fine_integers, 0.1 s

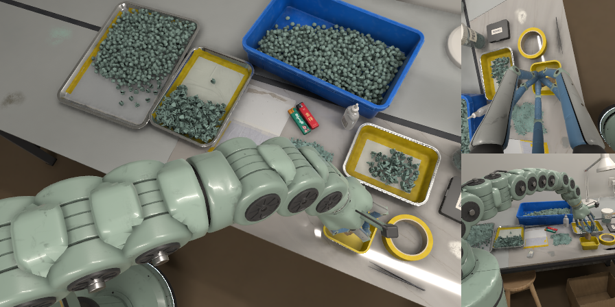R 511 -603 106, 16 -45 -88, -30 82 -48, 2, tips 0 -7 193, 3 -1 193, 4 5 191, -4 6 191, -3 -1 193. Camera 307 -460 808, 32 22 -92, 39 -92 -8
51126,-60282,10588,-5217,29183,-7451,155,0,-656,19345,335,-109,19263,396,545,19132,-448,617,19146,-326,-106,19258

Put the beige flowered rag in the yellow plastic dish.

51150,-60258,10572,-5202,29189,-7454,5044,0,2750,17493,-3757,1256,16640,-1937,-2726,16791,1958,-2754,16804,3734,1249,16653
